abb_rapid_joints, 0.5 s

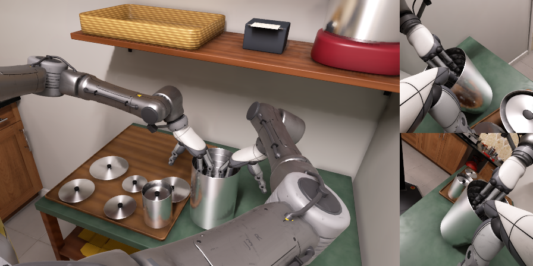R joints 71 16 -60 58 95 -78 -68, 688 31 158, 6 -13 -99, -44 88 -14, 102, tips 9 -10 133, 24 105 137, 6 113 135, -11 113 132. L joints 53 58 -64 111 73 -54 -2, 606 191 159, -6 12 -99, -45 88 14, 102, tips 9 10 133, 25 -105 137, 7 -112 136, -12 -114 132. Torso joints 891. Base. Camera 153 -344 733, 58 62 -52, 75 -66 5
T_ROB_R: MoveAbsJ [71.2,16.3,-60.4,57.8,95.1,-78.3,-68.3], vmax, fine, tool0;
T_ROB_R: g_MoveTo 102.4;
T_ROB_R: Set_thumb [8.8,-10.1,132.8];
T_ROB_R: Set_index [24.4,104.5,137.1];
T_ROB_R: Set_middle [6.5,112.7,135.4];
T_ROB_R: Set_ring [-11.4,112.9,131.6];
T_ROB_L: MoveAbsJ [52.6,58.2,-64.2,110.6,73.0,-54.4,-2.0], vmax, fine, tool0;
T_ROB_L: g_MoveTo 102.4;
T_ROB_L: Set_thumb [8.8,10.0,132.8];
T_ROB_L: Set_index [25.1,-104.8,137.1];
T_ROB_L: Set_middle [6.7,-112.3,135.7];
T_ROB_L: Set_ring [-11.6,-113.5,131.9];
Set_torso [891.1];
Set_base [0.0,0.0,0.0];

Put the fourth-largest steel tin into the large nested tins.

T_ROB_R: MoveAbsJ [71.2,16.4,-60.4,58.1,94.9,-78.4,-68.1], vmax, fine, tool0;
T_ROB_R: g_MoveTo 103.3;
T_ROB_R: Set_thumb [8.7,-9.7,132.6];
T_ROB_R: Set_index [25.6,113.0,134.5];
T_ROB_R: Set_middle [6.4,112.9,135.3];
T_ROB_R: Set_ring [-11.0,113.4,131.2];
T_ROB_L: MoveAbsJ [52.7,58.3,-64.3,110.6,73.1,-54.7,-2.0], vmax, fine, tool0;
T_ROB_L: g_MoveTo 103.7;
T_ROB_L: Set_thumb [8.5,9.9,132.9];
T_ROB_L: Set_index [24.4,-111.0,134.7];
T_ROB_L: Set_middle [6.6,-111.7,135.6];
T_ROB_L: Set_ring [-11.5,-113.8,131.8];
